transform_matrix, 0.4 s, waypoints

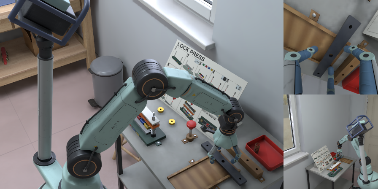R 455 -219 852, 0 0 -100, 100 -9 0, 77, tips 0 -46 147, 40 24 147, -41 23 147. Base. Camera -353 -783 1990, 45 61 -65, 81 -59 0
matrix: 0.087 0.996 -0.001 0.455 0.996 -0.087 0.003 -0.219 0.003 -0.002 -1.000 0.852; gripper: 0.077; thumb: 0.000 -0.046 0.147; index: 0.040 0.024 0.147; middle: -0.041 0.023 0.147
base: 0.000 0.000 0.000

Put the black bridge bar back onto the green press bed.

matrix: 0.086 0.996 0.006 0.468 0.996 -0.086 -0.003 -0.230 -0.003 0.006 -1.000 0.848; thumb: 0.000 -0.047 0.147; index: 0.040 0.023 0.147; middle: -0.040 0.023 0.147
